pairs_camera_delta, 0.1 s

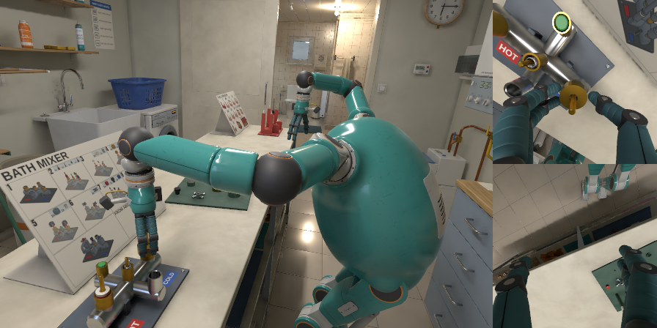R 236 -134 1347, -4 94 34, -58 25 -78, 126, tips 0 -75 146, 12 74 147, -12 74 147. L -230 182 695, -2 95 30, -43 -28 86, 40, tips 0 29 145, 12 -28 146, -12 -29 147. Base. Camera 501, 5 -94 -33

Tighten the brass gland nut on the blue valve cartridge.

R: position x=+0 y=+0 z=+0 | L: position x=+1 y=-19 z=-7 rotation rx=+0.0 ry=-0.5 rz=-0.2 grip=+16 thumb thumb_x=+0 thumb_y=+8 thumb_z=+0 index index_x=+0 index_y=-7 index_z=+0 middle middle_x=+0 middle_y=-9 middle_z=+0
